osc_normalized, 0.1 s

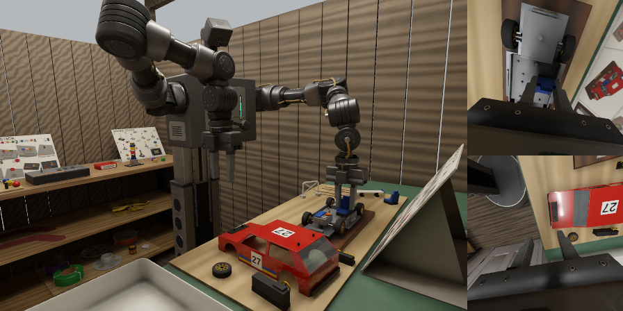R 397 -252 1045, 0 0 -100, 99 11 0, 47. L 590 82 920, 0 0 -100, 100 10 0, 31. Base. Camera 960 -720 1215, -73 66 -16, 68 74 -3

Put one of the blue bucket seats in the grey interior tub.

[0.000, 0.000, 0.000, 0.000, 0.000, 0.000, 0.14, -0.003, 0.000, -0.011, 0.000, 0.000, 0.000, 1.00, 0.000, 0.000, 0.000]
